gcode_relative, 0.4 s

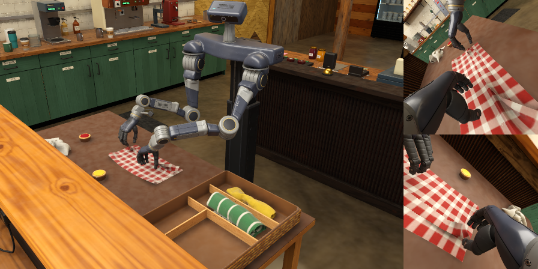R 492 -293 47, 0 0 -100, 100 1 0, 33, tips 15 23 124, 21 71 125, 4 71 125, -13 72 122, -28 73 110. L 555 -42 42, 0 -2 -100, 0 100 -2, 55, tips 15 -12 124, 21 -82 125, 4 -82 125, -12 -82 122, -28 -84 109. Base. Camera 1497 1201 964, -65 -62 -44, -69 72 0

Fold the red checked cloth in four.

T1 G91 G1 X2.8 Y4.5 Z3.8 A0.2 B0.1 C-13.0 S34.3
T2 G91 G1 X0.0 Y0.0 Z0.0 A0.0 B0.0 C0.0 S54.9
